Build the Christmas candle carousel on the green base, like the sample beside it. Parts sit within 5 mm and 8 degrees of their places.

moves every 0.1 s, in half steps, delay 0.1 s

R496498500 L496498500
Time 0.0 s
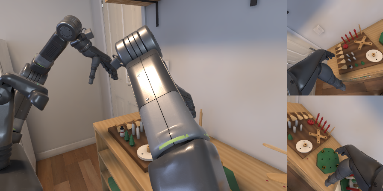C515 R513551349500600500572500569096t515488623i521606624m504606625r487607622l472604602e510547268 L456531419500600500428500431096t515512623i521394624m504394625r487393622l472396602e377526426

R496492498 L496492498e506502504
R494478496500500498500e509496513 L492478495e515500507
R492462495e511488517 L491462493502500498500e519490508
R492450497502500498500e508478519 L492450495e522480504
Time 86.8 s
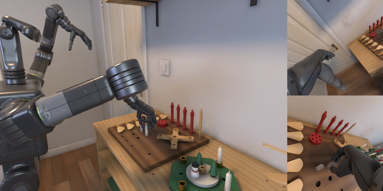C515 R498592432500600500599500486017t515530624i524562625m506562625r490540566l478539560e486522360 L405497507500600500414500448096t515512623i521394624m504394625r487393622l472396602e340508520

Rt500505500i500494500m500495500
Rt500505500i499494500m500495500
Rt500500499m500495500
Rt500504499i499498499m500499499
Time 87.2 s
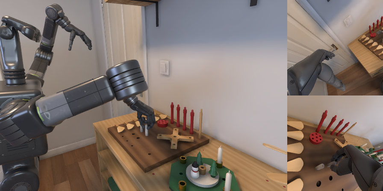C515 R498593432500600500599500486008t515534625i524556626m507556626r490540566l478539560e487522360 L405497507500600500414500448096t515512623i521394624m504394625r487393622l472396602e340508520

Rt501509497i499497498m500498498r500501498l501501498
Rt502515496i499496498m499497498r500500497
R500496498i499495498m499496498r500500497l501500497
R500488498i499493498m499495498r500500497l501500497
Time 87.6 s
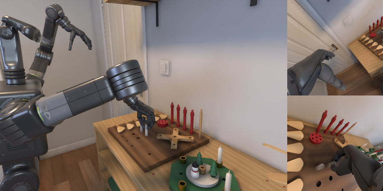C515 R498593432500600500599500486006t515536624i524556626m506556625r490540564l479539558e487522360 L405497507500600500414500448096t515512623i521394624m504394625r487393622l472396602e340508520

R500476498t501511497r500500497
R500460496r500500497l500500498e493478491
R501446494r500500497l500500498e489470489
R510440481
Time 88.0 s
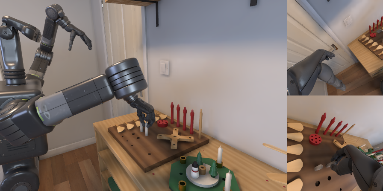C515 R498589432500600500599500486005t515536624i525556626m506555625r490540561l479539555e486520359 L405497507500600500414500448096t515512623i521394624m504394625r487393622l472396602e340508520

R523444462i498493497r500501497l500501498
R540454433
R552470412e492498407
R557486400r499501498l500501498
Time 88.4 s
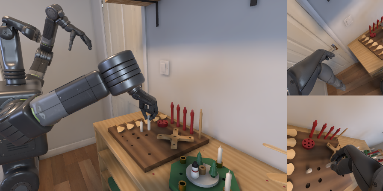C515 R504577423500600500599500486005t515536624i524556626m506555625r491541558l479540553e484516345 L405497507500600500414500448096t515512623i521394624m504394625r487393622l472396602e340508520

R557498398
R557508400
R559510399t500510497r500502499l500501500
R557510400e473532411
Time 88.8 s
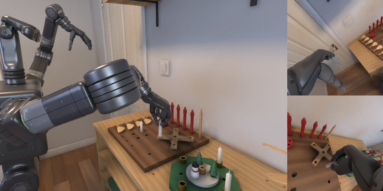C515 R516577402500600501599500486005t515536624i524556626m506555625r490542556l478541551e480523324 L405497506500600500414500448096t515512623i521394624m504394625r487393622l472396602e340508521

R554508402
R552502412
R544498425
R532498449
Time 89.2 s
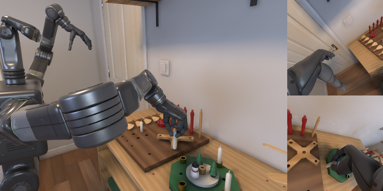C515 R527578382500600501599500486005t514536624i524556625m506555625r490543556l478542551e475530310 L405497506500600500414500448096t515512623i521394624m504394625r487393622l472396602e340508521

R519498469
R507498489
hold
R500498502
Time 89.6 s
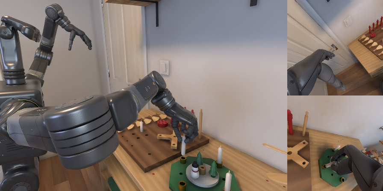C515 R531578376500600501599500486005t514536624i524556625m506555625r490543556l478542551e473531307 L405497506500600500414500448096t515512623i521394624m504394625r487393622l472396602e340508521

hold
hold
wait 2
R498500502
hold
